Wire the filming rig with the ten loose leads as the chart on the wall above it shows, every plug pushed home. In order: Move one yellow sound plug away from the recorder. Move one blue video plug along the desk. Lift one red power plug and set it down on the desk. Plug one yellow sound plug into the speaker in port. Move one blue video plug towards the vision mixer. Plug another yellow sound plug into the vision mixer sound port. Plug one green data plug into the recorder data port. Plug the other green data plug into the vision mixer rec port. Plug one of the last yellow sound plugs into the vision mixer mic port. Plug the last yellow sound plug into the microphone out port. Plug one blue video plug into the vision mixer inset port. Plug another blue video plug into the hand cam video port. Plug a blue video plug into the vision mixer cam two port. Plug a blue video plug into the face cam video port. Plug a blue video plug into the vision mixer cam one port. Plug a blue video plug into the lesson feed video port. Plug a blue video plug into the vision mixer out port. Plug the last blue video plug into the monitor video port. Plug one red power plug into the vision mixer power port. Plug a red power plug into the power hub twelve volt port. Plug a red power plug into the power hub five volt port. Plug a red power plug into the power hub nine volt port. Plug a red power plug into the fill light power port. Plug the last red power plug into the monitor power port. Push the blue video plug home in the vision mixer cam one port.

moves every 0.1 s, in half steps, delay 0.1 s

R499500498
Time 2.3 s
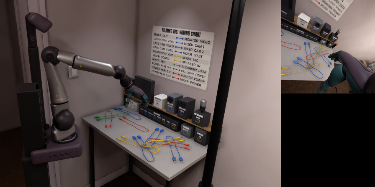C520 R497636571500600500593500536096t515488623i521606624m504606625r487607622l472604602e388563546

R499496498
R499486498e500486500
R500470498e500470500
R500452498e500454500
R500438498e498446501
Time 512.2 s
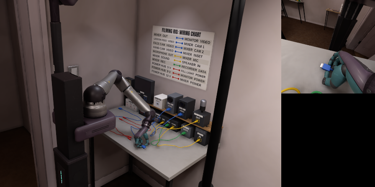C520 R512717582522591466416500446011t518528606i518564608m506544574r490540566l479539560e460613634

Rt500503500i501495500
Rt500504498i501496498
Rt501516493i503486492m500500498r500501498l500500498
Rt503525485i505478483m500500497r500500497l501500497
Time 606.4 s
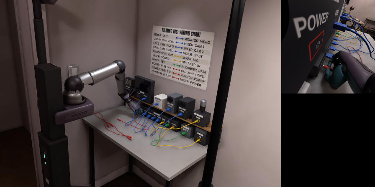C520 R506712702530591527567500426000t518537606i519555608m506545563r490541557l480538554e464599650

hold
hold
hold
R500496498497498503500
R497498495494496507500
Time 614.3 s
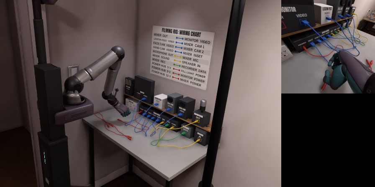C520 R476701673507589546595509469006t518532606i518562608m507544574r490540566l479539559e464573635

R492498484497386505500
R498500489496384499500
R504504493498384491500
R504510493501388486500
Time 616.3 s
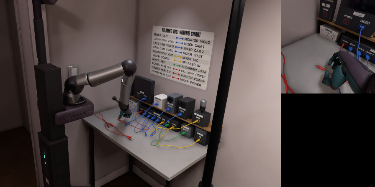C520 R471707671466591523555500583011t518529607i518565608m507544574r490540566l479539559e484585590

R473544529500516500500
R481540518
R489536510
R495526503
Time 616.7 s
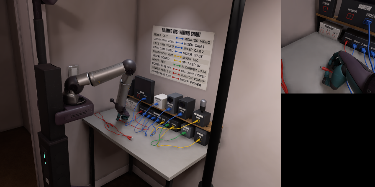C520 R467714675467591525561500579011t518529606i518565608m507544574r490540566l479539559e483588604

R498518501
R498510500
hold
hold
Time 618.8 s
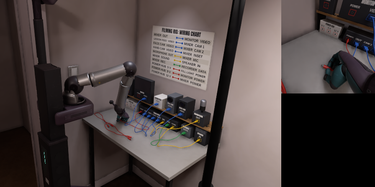C520 R467717676468591525562500579000t518537605i519556607m507544568r491540561l479540554e484591607

Rm500500497r499501497l500501498
hold
Rm500500497l500501498
Rm500501498r500501499
hold
Rm500501499r500501499l502497503
hold
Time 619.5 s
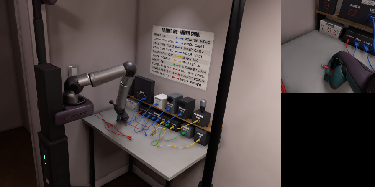C520 R467717676468591525562500579000t518537605i519556607m507545563r490541557l478541551e484591607

hold
hold
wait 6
R500494498
R499484498500502500500
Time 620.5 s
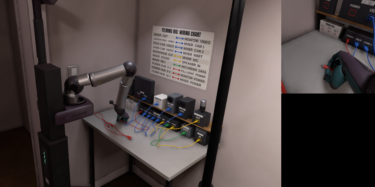C520 R467717676468591525562500579000t518537605i519556607m507545563r490542557l480538554e484591607

R498468500500512500500
R493456504500524500500
R486452509500548500500
R480456514500570502500
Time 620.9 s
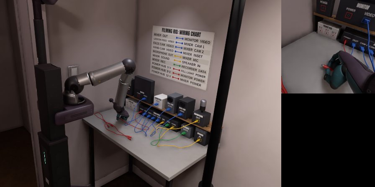C520 R466713676470591527567500574000t518537605i519556607m507545563r490542557l480538554e482587609

R477468517498590501500
R475478519496604499500
R473488520496612499500e432502632
R471494520496616499500
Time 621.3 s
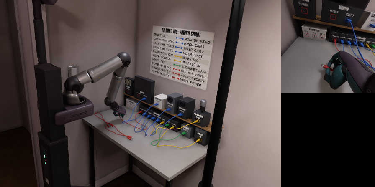C520 R464708680484591538593502536000t518537605i519556607m507545563r490542557l480538554e474580625

R480500526496614501500
R491502537496610501500
R517506559497602503500
R542508582499592504500e480554551
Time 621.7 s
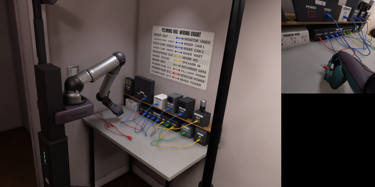C520 R463707685508591540597502477000t518537605i519556607m507545563r490542557l480538554e465583642

R572510605499582504500e493566539
R590512616499570504500
R592514608500556502500
R581514591500542502500
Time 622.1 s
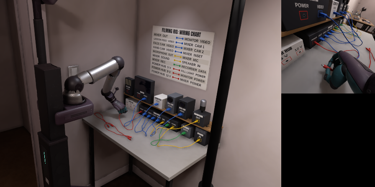C520 R474709701522592532578503438000t518537605i519556607m507545563r490542557l480538554e462592649

R561512564502526500500
R542508539
R522506520
hold
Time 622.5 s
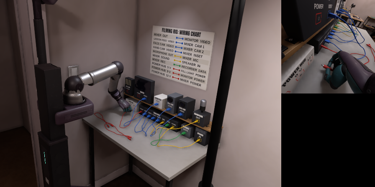C520 R484711711526592529568503427000t518537605i519556607m507545563r490542557l480538554e461602653

hold
hold
hold
R507498504
R516496512
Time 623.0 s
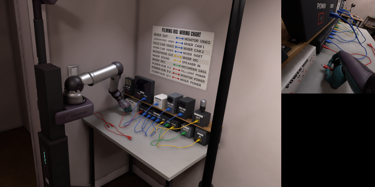C520 R485712712527592529568503427000t518537605i519556607m507545563r490542557l480538554e461603654

R525496524
R532494532
R530496530
R526494522502500499500
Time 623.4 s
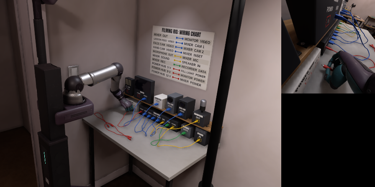C520 R489712716527592529568503427000t518537605i519556607m507545563r490542557l480538554e461605655

R517494514503502497500
R510494509505502495500
R505496503503502497500
hold
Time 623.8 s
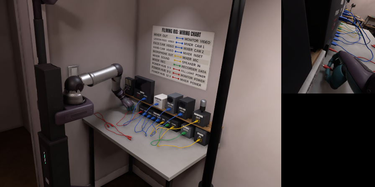C520 R491711718528591530567503426000t518538605i519556608m507545563r490542557l480538554e460607655

hold
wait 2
R503494503502502499500
R505492503505504497500
R507490506508508494500
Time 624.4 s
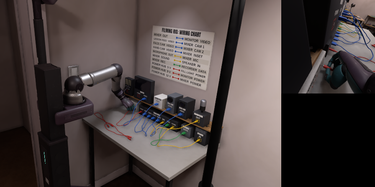C520 R491711719529591530567503426000t518538605i519556608m507545563r490542557l480538554e460607656

R508488508508510492500
R512486511508510492500
R516486512506508493500
R517486514505506495500
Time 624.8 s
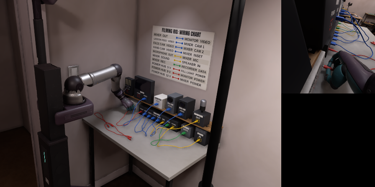C520 R492711719533589532563504423000t517538605i519556608m507545563r490542557l480538554e459608656

R516488512503504497500
R516488512
hold
hold
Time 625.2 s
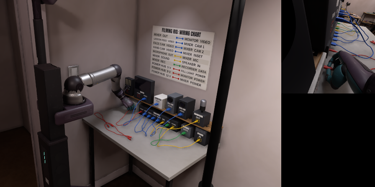C520 R493710720535588532562504421000t515538605i518557608m507545563r490542557l480538554e458609657

hold
R504494501
R501496496
R497498493500500500500
R496500493
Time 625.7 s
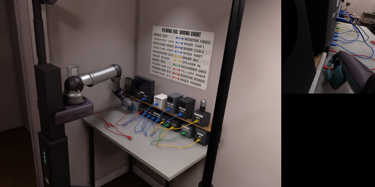C520 R493710720535588532562504421000t516538605i518556608m507545563r490542557l480538554e458608657

hold
hold
hold
Rt504520486i505479485l500500501
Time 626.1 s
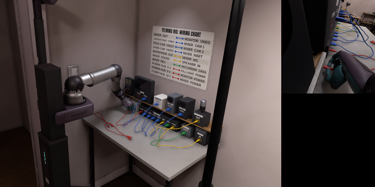C520 R493711720535588532562504421000t517537606i519556608m507545563r490542557l480538554e458608657

Rt501507496i501492496l500500501
Rt500499500i500501500l501500500
R499498496t500497500i500503500l501500500
Rt500495501i500505500
Rt500496500
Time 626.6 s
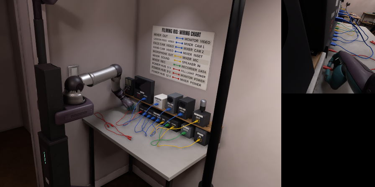C520 R493710720535588531562504421001t517535606i518558609m507545563r490542557l479538554e458608657

Rt500498500m500500501r500500501
Rm500499505r500498503l500500502
Rm500499506r500499506
Ri499500499m500500506r500499504l500501504
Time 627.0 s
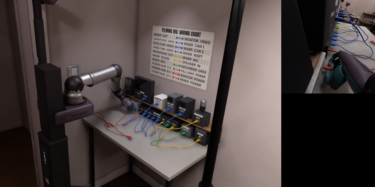C520 R493711720535588531562504421006t517532606i518561609m507545564r490541558l479538555e458608657

Rm500500506r500500503
Rm500499505r500500502l500501503
Rm499500502r500500502
Rm499500502r500500502
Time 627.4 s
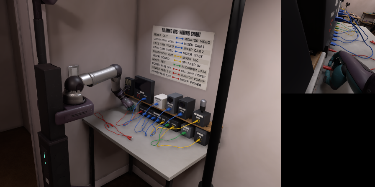C520 R493711720535588532562504421006t517532606i518561608m507544572r490540563l479539558e458608657

Rr500500502
Rr500500502
R497494495m500500501
R494490492
R486478482
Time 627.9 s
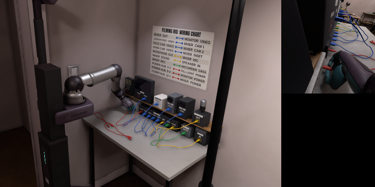C520 R493710719535588532562504421006t517532606i518562608m506544574r490540566l479539559e458608657

R474468469
R455460446500502500500
R436458421500506500500
R418466393500510500500
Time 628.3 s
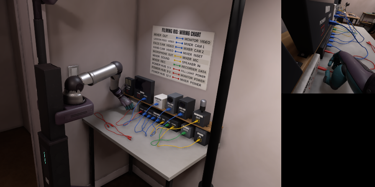C520 R488706715535588532561504421006t517532606i518562608m506543574r490540566l479539559e459603655

R405474371498512500500
R402484356498516501500
R406490349498520501500
R428496341498528501500
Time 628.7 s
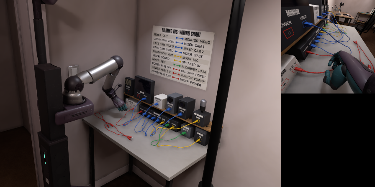C520 R474702696537588529556504417006t517532606i518562608m506543574r490540566l479539559e460592651

R456498336497538503500e531478456
R494498332495550503500
R522498326495558505500
R543498325495564505500
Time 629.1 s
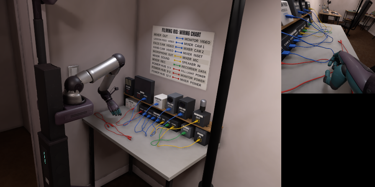C520 R468702671541589520539503408006t517532606i518562608m506543574r490540566l479539559e464587645

R552500323495566505500
R554502324497568505500
R549506325497566505500e554486385
R539510334497560503500e547492388
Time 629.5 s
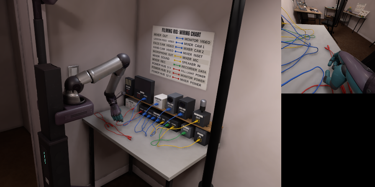C520 R476702643543590504505502400006t517532606i518562608m506543574r490540566l479539559e473583630

R527514348497552503500e538498400
R516516380497540503500
R506514411500528502500
R500510447500516502500
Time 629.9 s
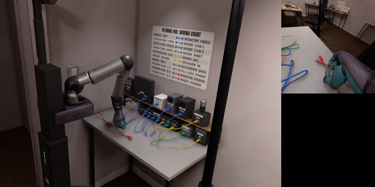C520 R480704620540591491478500403006t517532606i518562608m506543574r490540566l479539559e479582614

hold
hold
hold
hold
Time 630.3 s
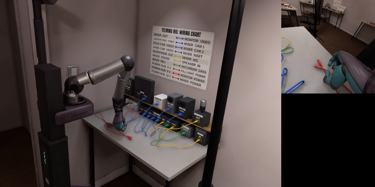C520 R480705616539591489473500404006t517532606i518562608m506543574r490540566l479539559e480583610

hold
R509502496t501497500i500503500
R521506490501498502500
R543516483503498507500
R561522475504496511500t500499500
R579530469503494513500
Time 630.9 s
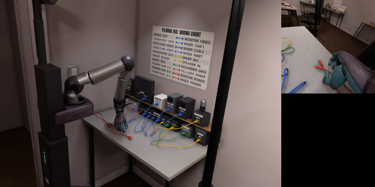C520 R483706615538592490474500404010t518529606i518564608m506544574r490540566l479539559e481583609

R584532466503492513500
R577534469503492513500
R561536475
R535534483
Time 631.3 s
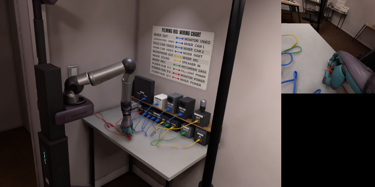C520 R495711610532595492477500403010t518529606i518565608m506544574r490540566l479539559e483586602

R508528492500498500500
R484520500499498496500
R470512505498498491500
R461506507498500489500
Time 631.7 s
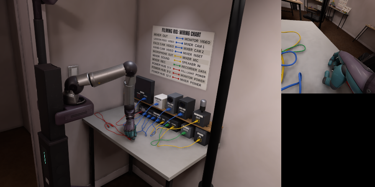C520 R498716608530595493478500402010t518529606i518565608m506544574r490540566l479539559e485590601

R457502508499500487500
R457500508499500487500
R459500507498500489500
R468500507498500491500
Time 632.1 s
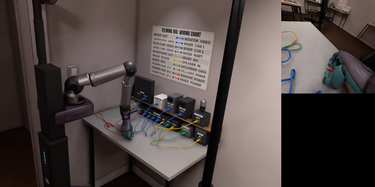C520 R493717610536593492479500402010t518529606i518565608m506544574r490540566l479539559e484590606

R476502505497500493500
R485502503
Ri499500500
hold
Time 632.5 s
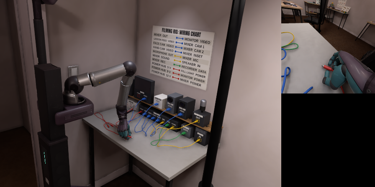C520 R489717611540591491479500402010t518529606i518565608m506544574r490540566l479539559e484591610

hold
hold
Rt500505500i501495500
R498500500
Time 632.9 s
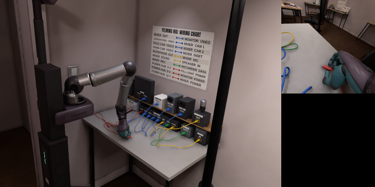C520 R488717611540591491479499402010t518529606i518565608m506544574r490540566l479539559e484591610

hold
Ri500495500
Ri500495500
Rt500497500i500495500
